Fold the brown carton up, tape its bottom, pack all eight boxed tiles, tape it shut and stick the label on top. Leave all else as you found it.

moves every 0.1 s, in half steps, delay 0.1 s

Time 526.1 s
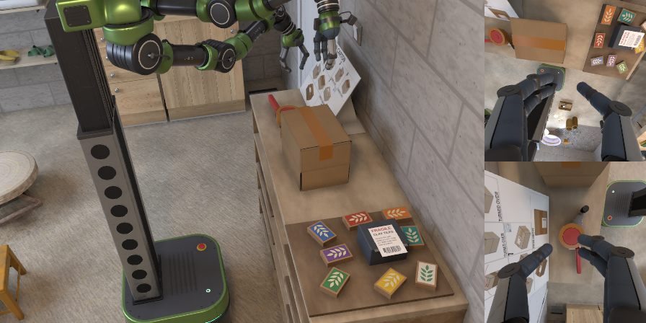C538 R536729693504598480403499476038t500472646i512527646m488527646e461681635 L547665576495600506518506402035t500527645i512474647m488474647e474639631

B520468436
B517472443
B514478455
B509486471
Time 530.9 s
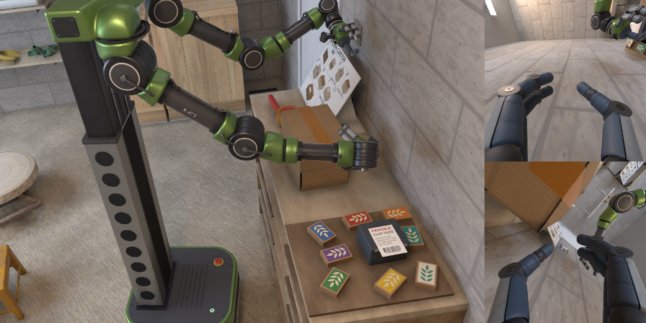C538 R569737585479512597430429494035t500473646i512526646m488526646e484700538 L579686648521487403519598491035t500527646i512474647m488474647e486701677

R472534466527512518500 L426624567515512457500
R471536470525512518500 L426628557516510461500
R470540477525514516500 L427632549517510465500
R468544481523514516500 L425634539517510467500
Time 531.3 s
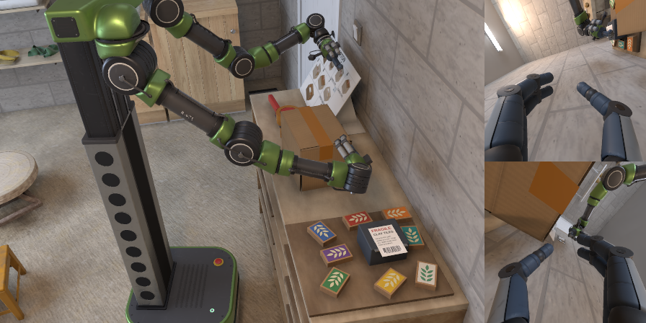C538 R565743580486494599438423486035t500473646i512526646m488526646e482702534 L567707660512491401542591497035t500527646i512474647m488474647e476710680

R467546485523514515500 L424636531517510469500
R464550490521512515500 L422638521518510473500
R463552494519512515500 L423638515518510475500
R461552498514514514500 L422638507517510479500
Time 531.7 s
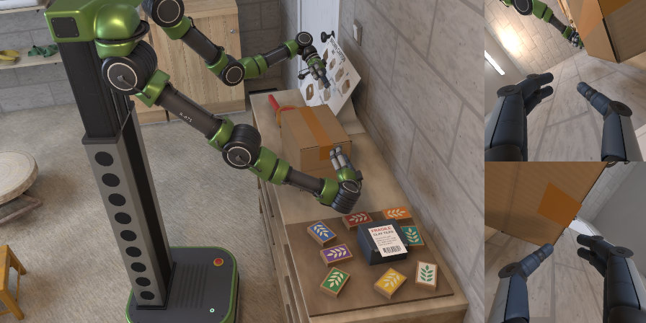C538 R561752577495480598443420481035t500473646i512526646m488526646e481703532 L554731665505499400557582502035t500527646i512474647m488474647e465718680

R460552503512514514500 L423634500517510481500
R460548505510512513500e482520503 L428618496514510486500
R463542506508510511500e492508503 L436600492512510488500
R467538507506508509500e488514504 L444586491511508490500
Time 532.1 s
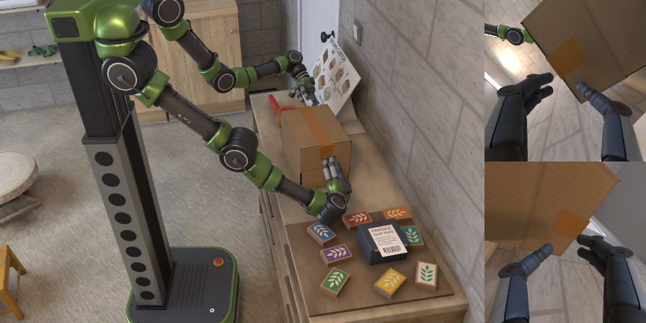C538 R555761578504473596449417479035t500473646i512526646m488526646e478705532 L542753665500508400566575506035t500527646i512474647m488474647e456724677

R469534509503506508500e490512504 L450578490511508492500
R479522506503504506500e496506503 L464554492
R486510502
L491508497
